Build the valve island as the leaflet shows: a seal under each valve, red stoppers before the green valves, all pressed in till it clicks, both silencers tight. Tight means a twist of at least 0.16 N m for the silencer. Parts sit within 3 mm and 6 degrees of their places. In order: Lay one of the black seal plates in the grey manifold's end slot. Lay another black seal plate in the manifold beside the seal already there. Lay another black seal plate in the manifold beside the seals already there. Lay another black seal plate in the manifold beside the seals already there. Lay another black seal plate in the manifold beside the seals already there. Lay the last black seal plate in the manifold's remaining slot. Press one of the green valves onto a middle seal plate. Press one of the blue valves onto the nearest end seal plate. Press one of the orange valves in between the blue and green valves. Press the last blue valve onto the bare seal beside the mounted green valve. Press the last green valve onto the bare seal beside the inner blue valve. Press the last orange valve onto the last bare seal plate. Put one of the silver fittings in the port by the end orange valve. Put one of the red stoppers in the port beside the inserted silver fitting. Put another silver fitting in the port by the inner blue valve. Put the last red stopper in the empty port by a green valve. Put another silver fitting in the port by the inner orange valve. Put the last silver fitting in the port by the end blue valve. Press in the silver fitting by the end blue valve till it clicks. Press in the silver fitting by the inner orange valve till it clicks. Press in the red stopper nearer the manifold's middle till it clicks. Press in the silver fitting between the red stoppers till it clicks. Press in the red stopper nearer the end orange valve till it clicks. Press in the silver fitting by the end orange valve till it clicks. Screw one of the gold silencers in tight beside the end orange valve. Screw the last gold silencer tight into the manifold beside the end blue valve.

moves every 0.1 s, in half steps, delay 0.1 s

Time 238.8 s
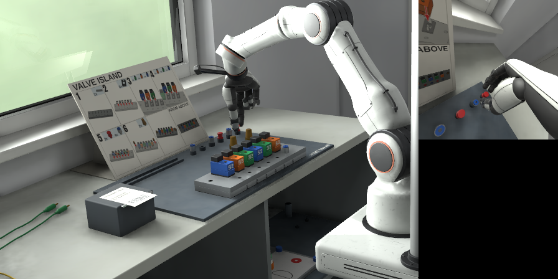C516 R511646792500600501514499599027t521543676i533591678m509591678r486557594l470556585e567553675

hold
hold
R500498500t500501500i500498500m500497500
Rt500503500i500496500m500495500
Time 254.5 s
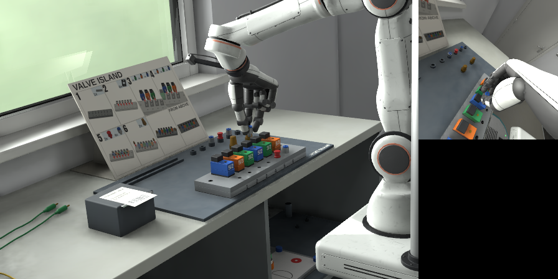C516 R519625707499600502556499583007t522550676i534576677m509580677r486561579l469560572e594533630

R538550465497518494500
R523552480497512496500
R511546492t499510497i499497499
R504528497t499511497
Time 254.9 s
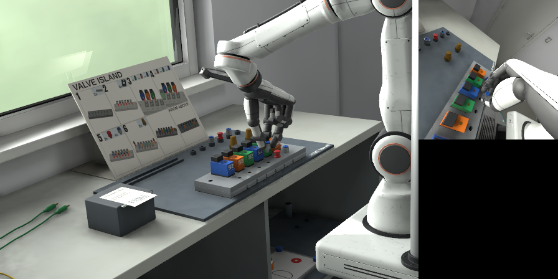C516 R528635699501600501568498573007t522550676i534576677m509580677r486561579l469560572e596533629

Rt499512496i499496499m499492497
hold
Rt499508497i499498499m500494497
hold
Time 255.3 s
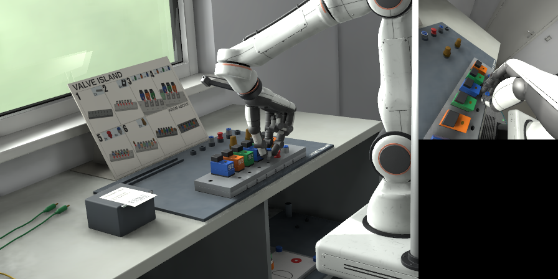C516 R529638698502600500568499573007t521550676i534577678m508580678r486561579l469560572e595533630

Rt499508498
R500500502500500498500
R496502503499500496500
R494504501499502496500
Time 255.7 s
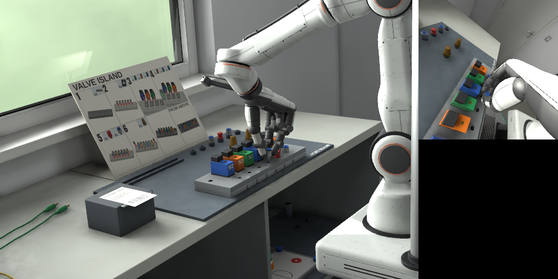C516 R529638698502600500568498573008t521549676i533577677m509580677r486561579l469560572e594533630

R498504500
R500506500
R502506500i500498500
R502508500
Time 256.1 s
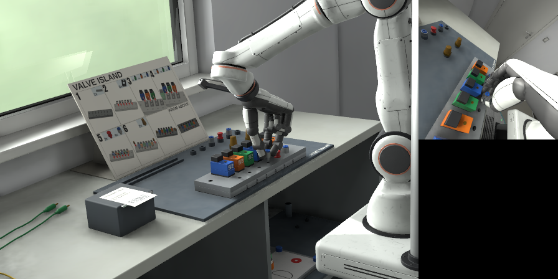C516 R528640698504600500569497573008t521549676i533577677m509580677r486561579l469560572e592533631

R502508500m499493497
R502506500
hold
hold
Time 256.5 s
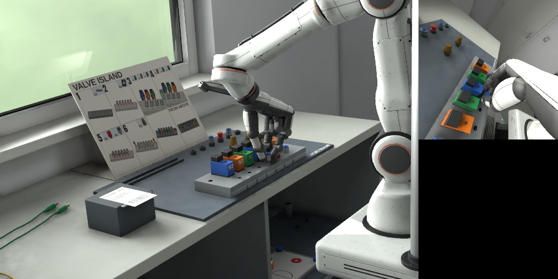C516 R528641698504600500569497573008t521549676i534577678m508580677r486561579l469560572e591533632

R500500500
hold
R502502500
R502506500
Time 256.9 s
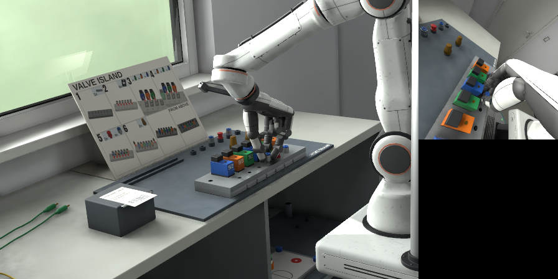C516 R528642698504600500569497573008t521549676i534577678m508580677r486561579l469560572e591533632

R500506500t500504499i500499500m500497499
Rt500501500i500500501m500499500
Rt500499500i500501500m500501500
Rt500498500i500502500m500501500
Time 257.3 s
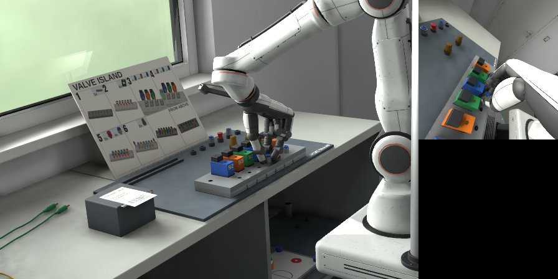C516 R528643698504600500569497573009t521549677i534577679m508581678r486561579l469560572e591533632

Rt500498499i500503499m500502499
R502500502t500497500i500503500m500503500
Rt500497500i500510500m500505500r500500504l501498505
Rt500499500i500511500m500505500r500498505l500498504
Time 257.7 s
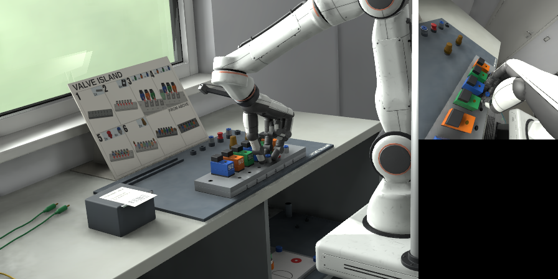C516 R528643698504600500569497573013t521546676i533579678m508583677r486561579l469560572e591533632

Ri500509499m501505500r500497510l501497508
Ri500502500m501505501l500499505
R500494500i500498500r500500505l500500504
R498482498r500500503l500500502
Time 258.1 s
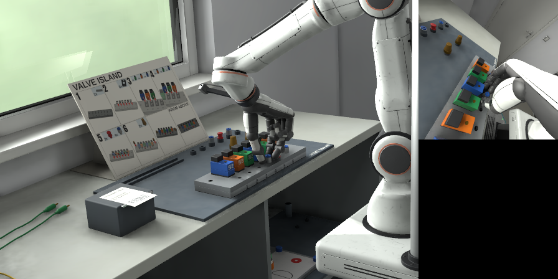C516 R528643698504600500569497572022t521545676i534590677m509587677r486558589l469556580e591533632

R498466500498498500500t500497500i500502500m501506500r500500503l501500502
R497454507498496500500m500502500l501500502
R492450524500490500500r500499502l501500502
R486450543500482500500m499498500l500499501
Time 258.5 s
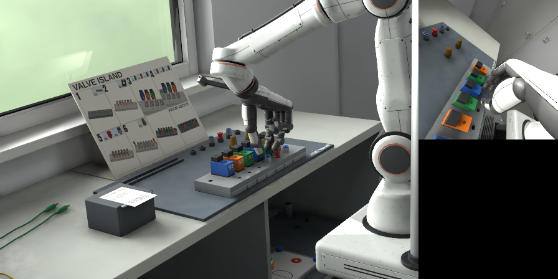C516 R527636699504600499568498574027t521543676i534590678m509593678r486558593l469556583e593533631

R476458567500472500500l500499501
R468472591500462502500m500499500
R462488606500456502500
R460494613500452502500
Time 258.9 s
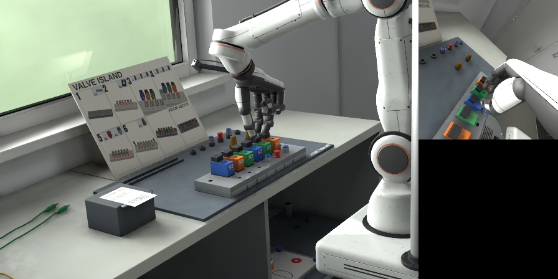C516 R522628712504600499552499586027t521542676i534591678m509591678r486557594l469555584e592533632

R458498615503450504500
R458500617503450506500
R458500613503452506500
R458498615505452505500
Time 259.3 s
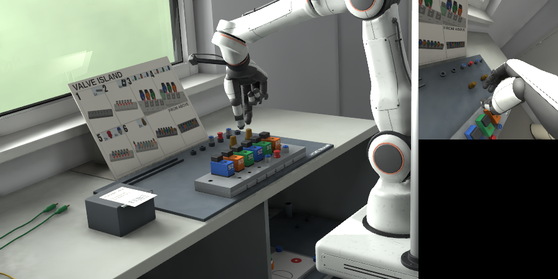C516 R513628737504600498518502598027t521542676i534591678m509591678r486557594l469555584e585535640

R461498609505454507500
R464500604505456507500
R470506591505462507500
R473512576503468506500
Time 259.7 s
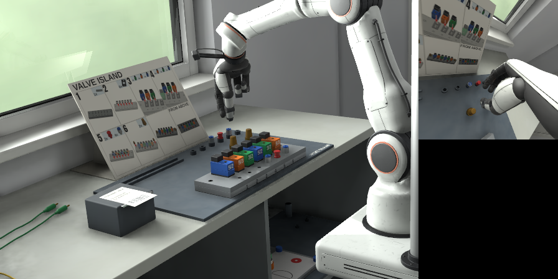C516 R504628761503600498482502598027t521542676i534591678m509591678r486557594l469555584e578539653

R480520557503478506500
R489530539503486506500
R495526519503492504500
R497512507
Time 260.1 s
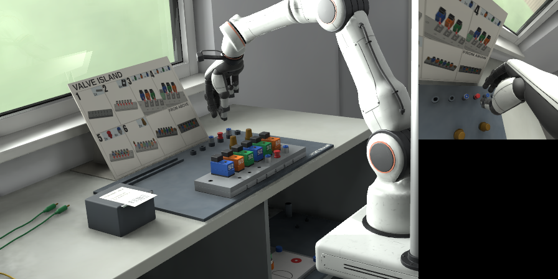C516 R499633774501600499464502593027t521542676i534591678m509591678r486557594l469555584e573544663

R498502498
R502500498502500502500
R502498498
hold
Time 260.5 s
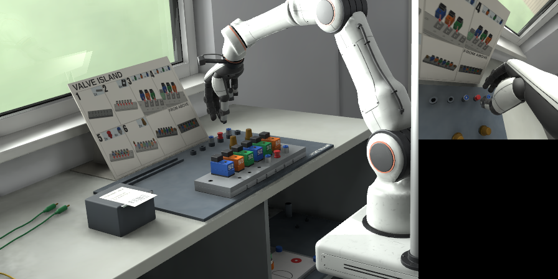C516 R498634775501600500463500593027t521542676i534591678m509591678r486557594l469555584e573545664

hold
R497512496
R495522493500500502500
R495528493
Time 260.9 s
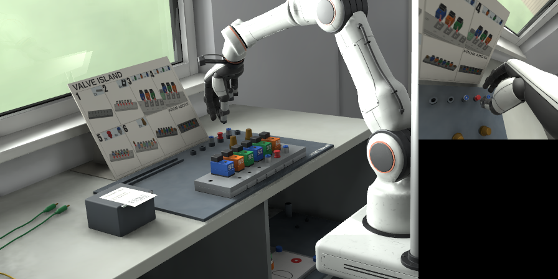C516 R498635775500600500463500593027t521542676i534591678m509591678r486557594l469555584e573545664

R497526494
R498530498
R500534498
R502530498
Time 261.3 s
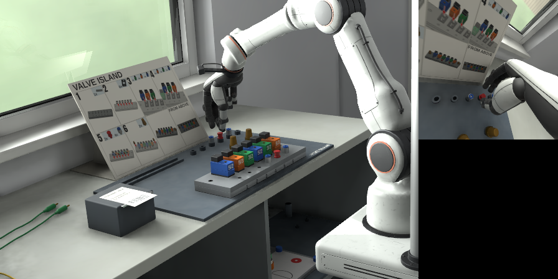C516 R497642774500600500463500593027t521542676i534591678m509591678r486557594l469555584e572545665

R502520498
R502512500
R502510500
hold
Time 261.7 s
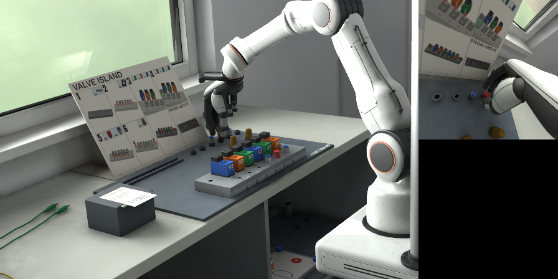C516 R497647774500600500463500593027t521542676i534591678m509591678r486557594l469555584e571546666

hold
Rt500501500i500498500m500497500
R502498498t500503500i500496500m500495500
Rm500495500
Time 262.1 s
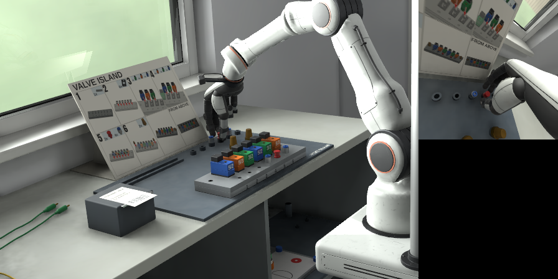C516 R497648774500600500463500593026t521543676i534590678m509590678r486557594l469555584e571546667

Rt500503500i500496500m500495500
Rt500503500i500496500m500495500
Ri500496500m500495500
Rt500503500i500496500m500495500
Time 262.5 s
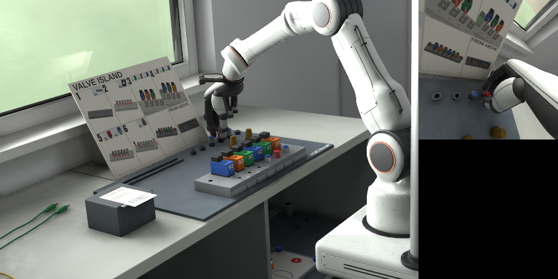C516 R497648774500600500463500593016t521546676i534585678m509583678r486557594l469555584e571546666

Rt500503500i500496500m500495500
Rt500503500i500496500m500500499
Rt500498500i500495500
Ri500495500
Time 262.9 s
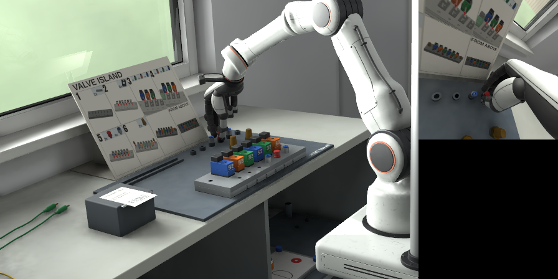C516 R497648774500600500463500593010t521549676i534580678m509580679r486557594l469555584e571546666

Ri500495500
Rt500504500i500500499m500499500r500500499
Rt501509499i499499499m500497499r500501497l501500498
Rt501513497i499498498m500494498r500500496l501501496
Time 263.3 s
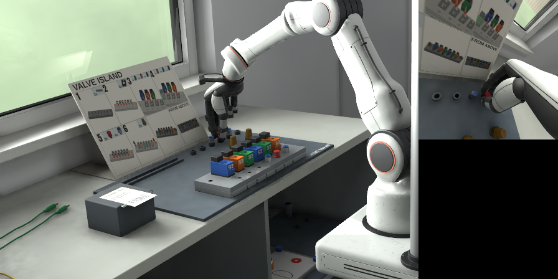C516 R497648774500600500463500593009t521547676i534575678m509581678r486557594l469555584e571546666

Rt500508498i499497499m500495498r500500496
Ri499496499m499493497r500500496l501501496
Rr500500496l501501497
Rr500500496l501501497
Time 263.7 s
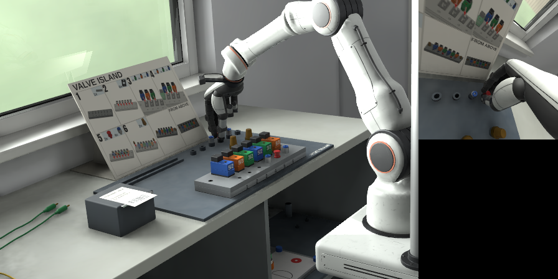C516 R497648774500600500463500593005t522552676i533575677m509581678r486557589l470557580e571546666

Rt500507498r500501496l500501497
hold
R502496498r499501496l500501497
R502482498
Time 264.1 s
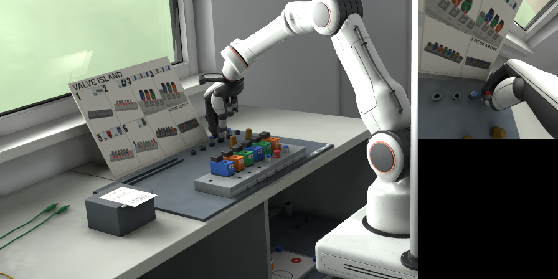C516 R497648774500600500463500593004t522552676i533574677m508580678r487558584l470558576e571546666

R502462498t499507498r499501497l500501497
R502440498t499508498r500502498
R503428493500502500500t499507498m500494498
R509424472500512500500t500508498r500502499
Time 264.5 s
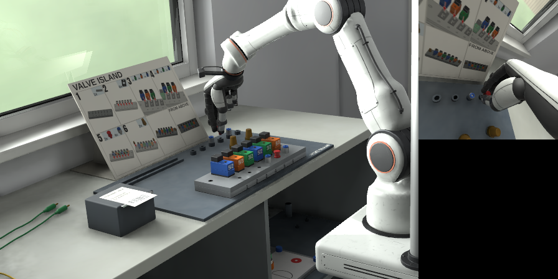C516 R497641774499600500463499593004t521552676i533574677m508580678r486559580l469559573e572545665

R516428442500522500500t500507498r499502499
R523446413500532498500t500508497i500497499m500493497
R529470391500540498500t500510497i499496499m500492497
R532490382498544498500t500511496m500492496
